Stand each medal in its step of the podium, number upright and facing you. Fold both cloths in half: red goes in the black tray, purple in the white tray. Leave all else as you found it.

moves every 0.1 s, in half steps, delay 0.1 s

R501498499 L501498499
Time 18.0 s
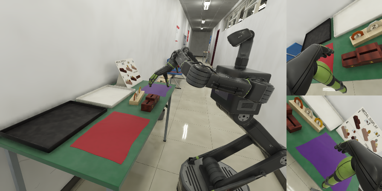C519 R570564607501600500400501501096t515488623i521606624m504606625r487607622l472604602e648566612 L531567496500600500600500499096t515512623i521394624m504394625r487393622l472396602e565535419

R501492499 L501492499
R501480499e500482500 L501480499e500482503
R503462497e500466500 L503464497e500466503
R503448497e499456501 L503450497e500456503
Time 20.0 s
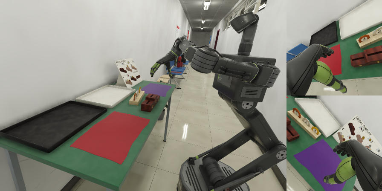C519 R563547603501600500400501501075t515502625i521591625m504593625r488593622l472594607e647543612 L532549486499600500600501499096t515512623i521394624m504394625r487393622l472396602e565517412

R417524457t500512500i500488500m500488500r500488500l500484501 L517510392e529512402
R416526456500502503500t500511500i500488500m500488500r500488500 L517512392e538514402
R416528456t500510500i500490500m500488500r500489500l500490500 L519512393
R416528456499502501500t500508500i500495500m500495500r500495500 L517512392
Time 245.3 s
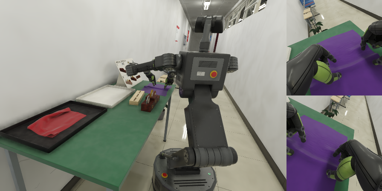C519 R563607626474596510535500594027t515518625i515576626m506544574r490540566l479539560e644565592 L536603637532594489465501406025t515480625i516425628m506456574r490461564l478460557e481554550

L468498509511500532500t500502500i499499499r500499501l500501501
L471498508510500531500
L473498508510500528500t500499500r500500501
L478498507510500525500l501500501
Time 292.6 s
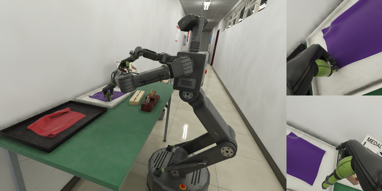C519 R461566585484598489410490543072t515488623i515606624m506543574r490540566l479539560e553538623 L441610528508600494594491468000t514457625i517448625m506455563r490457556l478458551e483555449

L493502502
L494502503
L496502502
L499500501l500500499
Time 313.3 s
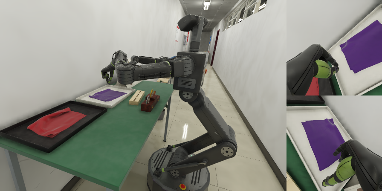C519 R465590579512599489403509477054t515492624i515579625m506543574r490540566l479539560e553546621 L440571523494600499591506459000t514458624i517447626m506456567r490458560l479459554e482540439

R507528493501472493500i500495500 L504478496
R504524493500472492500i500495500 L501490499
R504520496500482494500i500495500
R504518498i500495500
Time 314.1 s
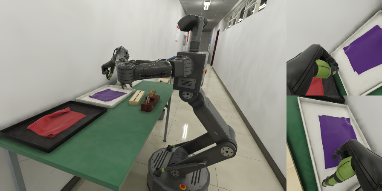C519 R467601577520598494412515455048t515492624i515567626m506543574r490540566l479539560e549551616 L441566522490600501590509457000t514458624i517446626m506456568r490458561l478459555e483538437

R501516501i500494500
R503514500i501494500 L503498500
R503514500i501494500
R503516500i501494500
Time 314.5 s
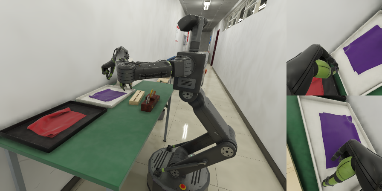C519 R467605577521598493412515455044t515492624i516559626m506543574r490540566l479539560e549553616 L441566522490600501590509457000t514458624i517446626m506456568r490458561l478459555e483538437

R503516500i500494499
R501514501t500506501
R501506501t500511502i501493497m500500498r500500498l500500498
Rt500506500i500499500m499500500r499500500l500499500
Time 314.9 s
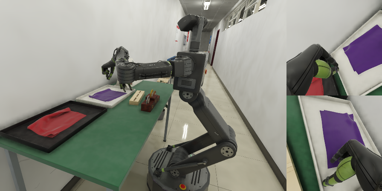C519 R467609577520598494412515455039t515493624i517552625m506543574r490540566l479539560e550555615 L441566522490600501590509457000t514458624i517446626m506456568r490458561l478459555e483538437

R503498500t500503499m500500501l500500501 Lt501497498
Rt500501499r500500501l500500501
Rt500504500 Li501502499
Rt500506500
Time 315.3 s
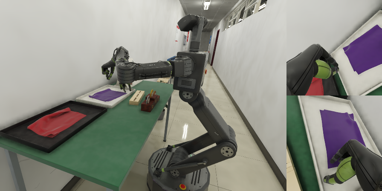C519 R467609577520598494412515455031t515501624i517551625m506543574r490540566l479539560e550555615 L441566522490600501590509457000t514458623i517447626m506456568r490458561l478459555e483538437

Rt500506500
Rt500507500
Rt500508500
Rt500509500 Li500503499
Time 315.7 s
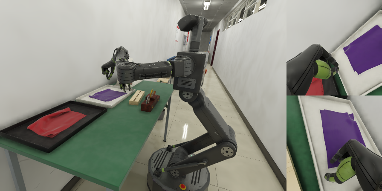C519 R467609577520598493412515455023t515509624i517551625m506543575r490540566l479539560e550555615 L441566522490600501590509457000t515458623i518446625m506456568r490458561l478459555e483538437

Rt500509500
Rt500508500
Rt500508500
Rt500507500
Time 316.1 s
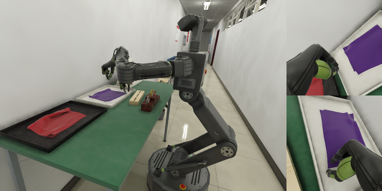C519 R467609577520598493412515455012t515520625i517551625m506543575r490540566l479539560e550555615 L441566522490600501590509457000t515458623i517446625m506456568r490458561l478459555e483538437

Rt500507500
Rt500507500
Rt500507500
Rt500507500
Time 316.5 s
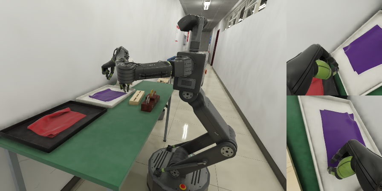C519 R467609577520598493412515455004t515528625i517551625m506543575r490540566l479539560e550555615 L441566522490600501590509457000t515458623i517446625m506456568r490458561l478459555e483538437

Rt499506500
Rt499506500
R499502501t500506500
R499508501t500506500
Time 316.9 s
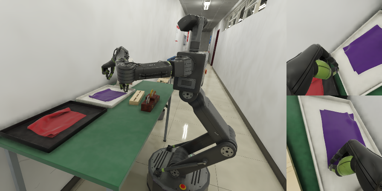C519 R467609577520598494412515455000t515536625i517551625m506543575r490540566l479539560e550555615 L441566522490600501590509457000t515458623i517446625m506456568r490458561l478459555e483538437

R500510500t500506500
R501508501t500504498i500497499
R501506501t501508497i502491497m500500498r500500498l500500498
R503504500i501492497m500500497r500500497l501500497
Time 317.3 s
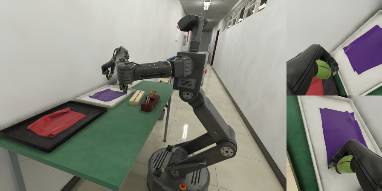C519 R466611577520598493412515455000t515540625i517552626m506543574r490540566l479539560e549556614 L441566522490600501590509457000t515458623i517446625m506456568r490458561l478459555e483538437

Rt501511496i502488496m500500497r500500497
R503502500t502512496i502488496m500500497r500500497l501501497
Rm500500497r500500497
R503502500t502513496m500500497r500500497l500500498
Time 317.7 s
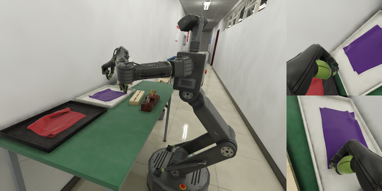C519 R466612577520598493412515455000t515540624i517549625m506543570r490540562l479540556e549556614 L441566522490600501590509457000t515458623i517446625m506456568r490458561l478459555e483538437

Ri502488496m500500497r500500497l500500498
Rm500500497l500500498
Rt502514495i501488495m500500497r500501497l500501498
Rt501515495m500500497l500501498
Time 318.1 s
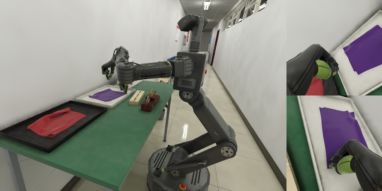C519 R466612577520598493412515455000t515539625i519548625m506544566r490540559l479540553e549556614 L441566522490600501590509457000t515458623i517446625m506456568r490458561l478459555e483538437

hold
R500500500m500501498r499501499l500501499
R497500503
R493502505m500501499r500502499
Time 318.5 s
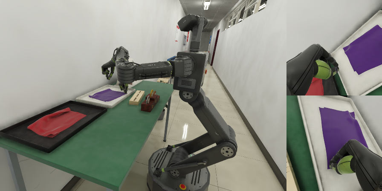C519 R466612577520598493412515455000t513539625i517547624m506544563r490541557l478541551e549556614 L441566522490600501590509457000t515458623i517446625m506456568r490458561l478459555e483538437

R490500505t503516495
R489500506
R489502506
R490500505
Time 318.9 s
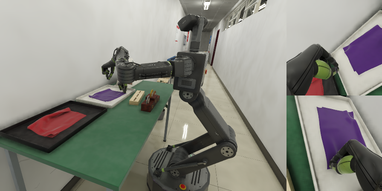C519 R463612578521598493412515455000t514538625i517547624m506545563r490543556l478541551e547556612 L441566522490600501590509457000t515458623i517446625m506456568r490458561l478459555e483538437

R490500505 Lt500496499
R492500506
R493500505
Lt501496499
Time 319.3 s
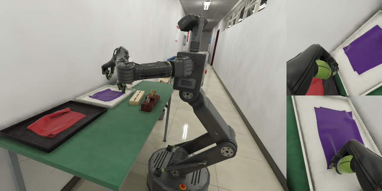C519 R461612579521598493412516455000t514538625i517547624m506545563r490543556l478541551e545556610 L441566522490600501590509457000t514458623i517446625m506456568r490458561l478459555e483539437

hold
R501502501
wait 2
R501496501
R501492501
R503486500
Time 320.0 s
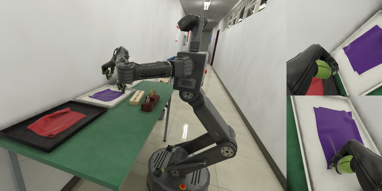C519 R461612579521598493412516455000t513538625i517547624m506545563r490543556l478541551e545555609 L441566522490600501590509457000t514458623i517446625m506456568r490458561l478459555e483539437

R503476500
R503466500i502489496
R503460500
R503458500t503516495
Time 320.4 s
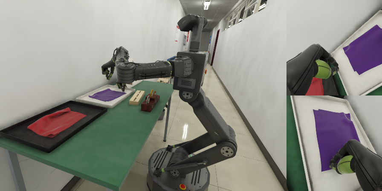C519 R460608579520598494412515455000t513539625i518547624m506545563r490543556l478541551e545554610 L441566522490600501590509457000t514458623i517446625m506456568r490458561l478459555e483538437

R501458499
R503466500
R503478500t501503499i497501500m500499504r500499503l501499503
R501488501m500499507r500498506l501498505 Lt500497499
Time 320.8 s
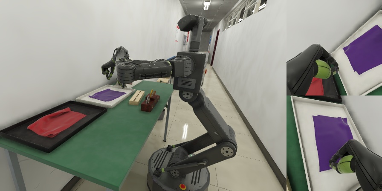C519 R461600579520598494412515455000t514541625i519549625m506545563r490543556l478541551e545550611 L441566522490600501590509457000t514458623i517446625m506456568r490458561l478459555e483538437

Rt502507498i499496498
hold
Rm500500499r499500500 Lt501497499
Rt502506498i501495499m500500499l500501499
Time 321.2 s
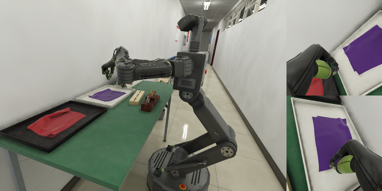C519 R460599579520598493412515455000t514541625i517552625m506544569r490541562l479539556e544550611 L441566522490600501590509457000t514458623i517446625m506456568r490458561l478459555e483538437

hold
R504498501r500500499 Li500502499
Rt502505498i501495498
hold
hold
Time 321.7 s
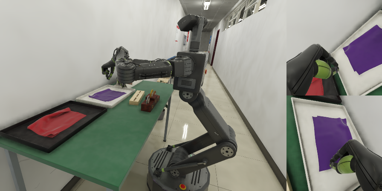C519 R461599579520598494412515455000t514541624i517551626m506544569r490541561l478540555e545550611 L441566522490600501590509457000t515458623i517446625m506456568r490458561l478459555e483538437

Ri500496499
hold
R504500501499506504500t501503499i500498499
R504502501498516511500t501496499i500504500m500500502r500500502l500500501
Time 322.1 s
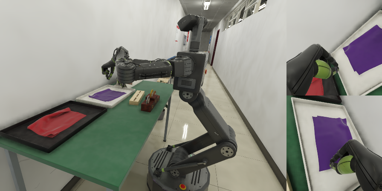C519 R460599579520598493412515455000t514541624i517552626m506544569r490541561l478540555e545550611 L441566522490600501590509457000t515458623i517446625m506456568r490458561l478459555e483538437

R506506503498524517500t501490500i499512501m500500505r500499503l500500502
R507506501498528520500t501489500i499511500m500500505r500498503
R507506498498530520500t500492500i498511499r500499503l500500502
R507506498498530520500i499506499e532512524
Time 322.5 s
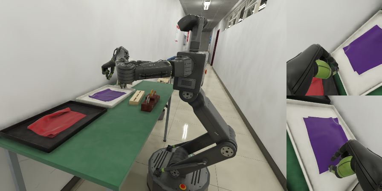C519 R461600579506599490404503472006t514531624i516560626m506544574r490539564l478540557e551553617 L441566522490600501590509457000t515458623i517446625m506456568r490458561l478459555e483538437

R507508498498530520500
R507508498497530521500t501500500r500501501l501500501
R507510495497532521500
R506508497497532521500t500501500l500499501
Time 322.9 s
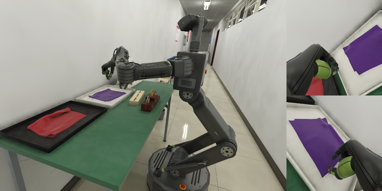C519 R461602579488599489401488494010t515529624i516565625m506544574r490540566l478540559e558557622 L441566522490600501590509457000t515458623i517446625m506456568r490458561l478459555e483538437

R506508497497530521500l500499501
R506508500498530520500
R506508500498526517500
R503508497499516510500
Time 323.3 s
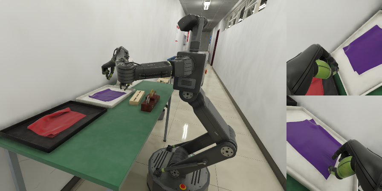C519 R461604578471595491405473517009t515530624i516565625m506544574r490540566l478539560e563566621 L441566522490600501590509457000t515458623i517446625m506456568r490458561l478459555e483538437

R501512499499506504500
R500514500
R501516501
R503516500t500501501
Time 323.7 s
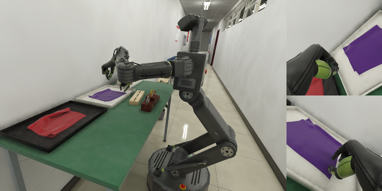C519 R461607578468594492407470521009t515530624i516565625m506544574r490540566l478539560e564570619 L441566522490600501590509457000t515458623i517446625m506456568r490458561l478459555e483538437

R503512500e499500499
hold
hold
Li500503499
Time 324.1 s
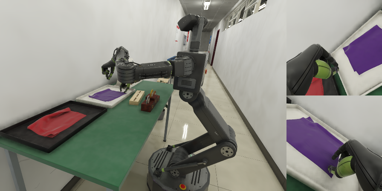C519 R461609578468594492407470521008t515531625i516565625m506544574r490540566l478539560e565571619 L441566522490600501590509457000t515458623i517446625m506456568r490458561l478459555e483538437

hold
R504500501
R506506503
R506510503
R504510501
Rt500498500
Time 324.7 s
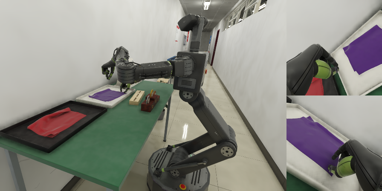C519 R462610578468594492407470521007t515532624i516565625m506544574r490540566l478539560e565571619 L441566522490600501590509457000t515458623i517446625m506456568r490458561l478459555e483538437

R501506501i500499500
R501504501t499496500
R501502501t499495501
Rt499495501
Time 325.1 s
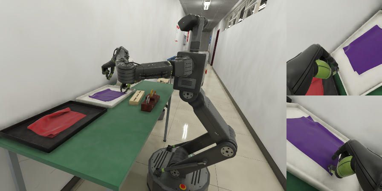C519 R462610578468594492407470521006t516533624i516564625m506544574r490540566l478539560e565571619 L441566522490600501590509457000t515458623i517446625m506456568r490458561l478459555e483538437

Rt499495501
Rt499495501
Rt499494501
hold
R501502501
R499504501
R494504503t498494502
R492504503
